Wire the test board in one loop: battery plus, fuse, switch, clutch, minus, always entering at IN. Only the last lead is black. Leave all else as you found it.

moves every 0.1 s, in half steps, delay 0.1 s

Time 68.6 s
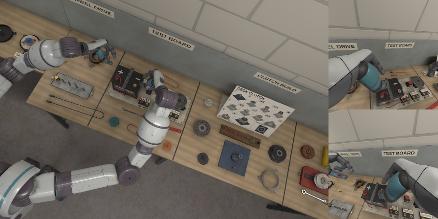C571 R514794384441578522538503592012t521535653i523581655m508554593e498819265 L468794414556580478468497405012t521464653i523419655m509446592e335816395

B498479507
B498478508
B498476508
B498474508
B498472509
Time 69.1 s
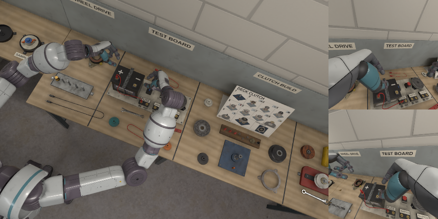C571 R520793383441578520536503593012t521535653i523581655m508554593e509819264 L474794412556580480471497404012t521464653i523419655m509446592e341816389

B498471510
B498469511
B498468511
B498467511
B498466511
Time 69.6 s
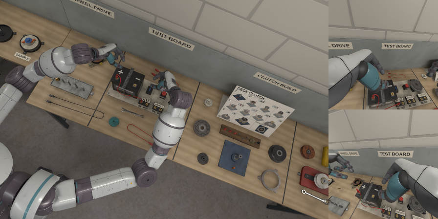C571 R530794383440578518532503595012t521535653i523581655m508554593e523819263 L482794409557580482474497403012t521464653i523419655m509446592e350816382

B498464512
B497463513
B497463513
B498462513
B498461513
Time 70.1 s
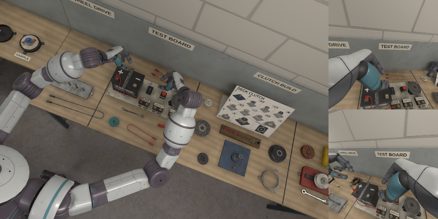C571 R540794382439578515528503596012t521535653i523581655m508554593e539819262 L492794407558580485479497402012t521464653i523419655m509446592e362816373

B497460513
B497460513
B497460514
B497459514
B497459514
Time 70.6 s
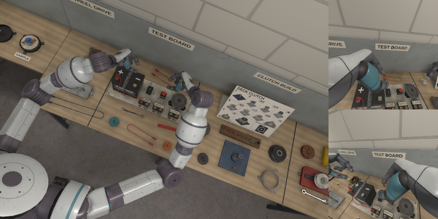C571 R552794383438578512523503597012t521535653i523581655m508554593e557819263 L502794404558580488484497401012t521464653i523419655m509446592e374816364

B498459514
B498459513
B497459513
B497460514
B497460514
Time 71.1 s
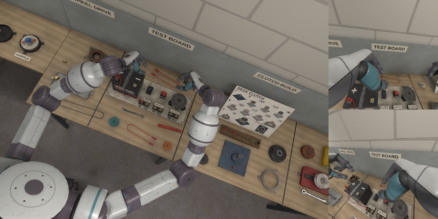C571 R565794384438578509518503598012t521535653i523581655m508554593e576819264 L514794403559580491489497401012t521464653i523419655m509446592e388816355

B498460513
B498461513
R503502501 B497462513
B497463513
B498463512
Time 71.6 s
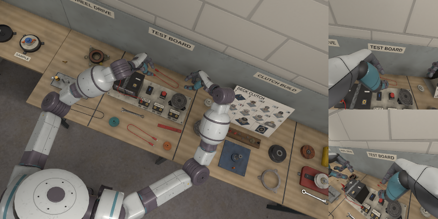C571 R576794385437578506513503599012t521535653i523581655m508554593e593819266 L524794402559580494494496400012t521464653i523419655m509446592e401816348

B498464512
B498465512
B497467511
B497468511
B498469510
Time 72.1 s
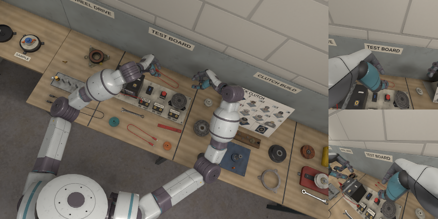C571 R587794387437578503508503600012t521535653i523581655m508554593e608819268 L534794401559580496499496400012t521464653i523419655m509446592e413816342

B498470510
B498472509
B498474509
B499476508
B499477508
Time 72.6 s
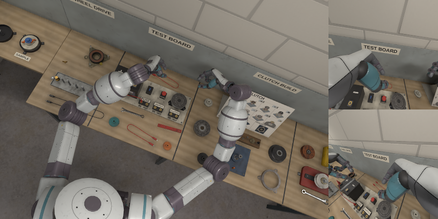C571 R595794388437578501505503600012t521535653i523581655m508554593e621819271 L542794401559580499502497400012t521464653i523419655m509446592e422816338

B498479508
B498480507
B499482506
B499484505
B499487504
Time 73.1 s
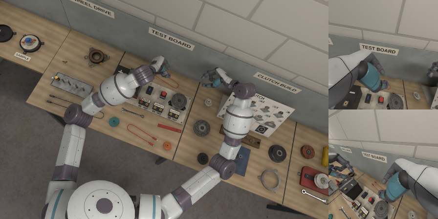C571 R601794390437578499502503600012t521535653i523581655m508554593e629819273 L547794401560580500505497400012t521464653i523419655m509446592e429816335

B499489504
B499490503
B499492503
B500495502
B500497501
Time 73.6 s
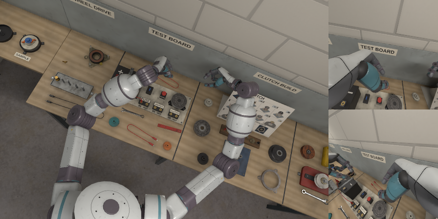C571 R603794390437578498501503600012t521535653i523581655m508554593e633819274 L550794401560580501506497400012t521464653i523419655m509446592e432816334

L498500501500502500500
L498500501
hold
hold
hold
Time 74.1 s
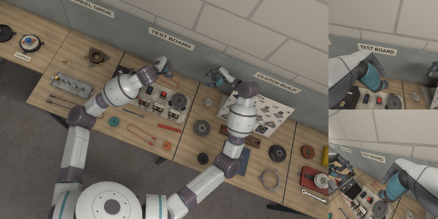C571 R604794391437578498501503600012t521535653i523581655m508554593e633819274 L550794401559580500505497400012t521464653i523419655m509446592e432816334

hold
R500504504500502500500 L493508509502500506500
R499508507500504500500 L489520520506502510500
R499510509500506500500 L490538528508508519500
R500512511500508500500 L492554533508514525500
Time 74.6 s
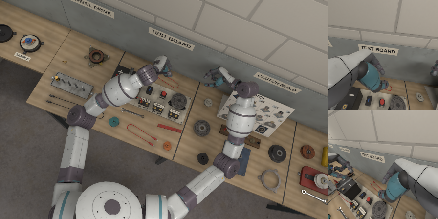C571 R603795392437578500503503600012t521535653i523581655m508554593e633820274 L548799405553585502503501400012t521464653i523419655m509446592e432816334

R501514513501508497500 L495560535509516529500
R499516513501508497500 L495564535512516530500
R497516514500510500500 L496564534512518530500
R497518514500512500500 L495566535510518530500e507488501
R498518516502512499500 L495564536510516530500
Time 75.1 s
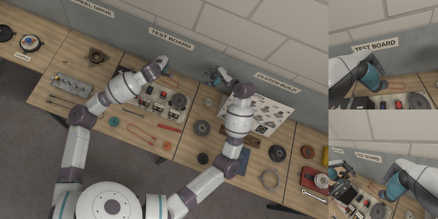C571 R603799396438578505512503599012t521535653i523581655m508554593e633822273 L545817414528596504485508402012t521464653i523419655m509446592e434814334

R499518518502512499500 L495564536510516530500
R499520518499512498500 L496566534510516530500
R499520518501512497500 L495568536512516530500
R497520519501514497500 L495574541512514530500
R497520519502514499500 L494584543511510532500e533502497
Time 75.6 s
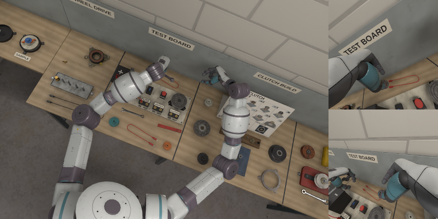C571 R603805401441579513524502597012t521535653i523581655m508554593e633824272 L543835425500599511468511406012t521464653i523419655m509446592e440814334

R499520518500512500500 L494588548511508532500e542502496
R500520517500512500500 L495588547511508532500e545502495
R500518515501510497500 L495590547514508533500e547488494
R499516513501510497500 L495590545514508533500e553478493
R498510512502510499500 L494586543513508532500e563492490
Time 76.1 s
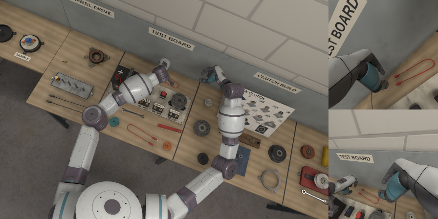C571 R603809406443580519534501594012t521535653i523581655m508554593e633826272 L540859438471593523457508410012t521464653i523419655m509446592e453811332

R497514510500508500500 L494588539513508532500e570518482
R500512511500506500500 L499590529511506526500e566538477
R499510509500506500500 L500588517508504520500e557548475
R499508507 L500576506506504515500
R498504505501504497500 L502554499506502509500
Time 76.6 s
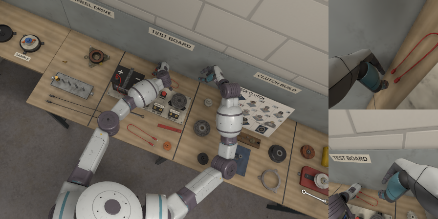C571 R603813408444580523539502592012t521535653i523581655m508554593e632828273 L538881445452582531451505413012t521464653i523419655m509446592e470820326

L501528497504502505500
hold
L500500500500500500500
hold
hold
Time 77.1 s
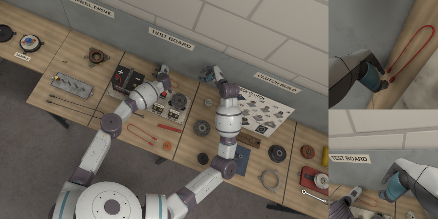C571 R603813409446580524541501591012t521535653i523581655m508554593e632828272 L538884445451581533450505413012t521464653i523419655m509446592e471822325

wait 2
L500502500
L499508498500498500500
L499512498
L499512498500496500500
L499510498
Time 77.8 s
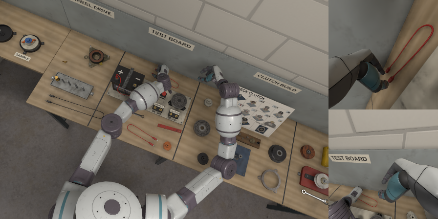C571 R603813409446580524541501591012t521535653i523581655m508554593e632828272 L538886445450581532451505413012t521464653i523419655m509446592e473823324

L499510498500498500500
L497510499500498500500
L497510499
L500510500500498500500
L500512500
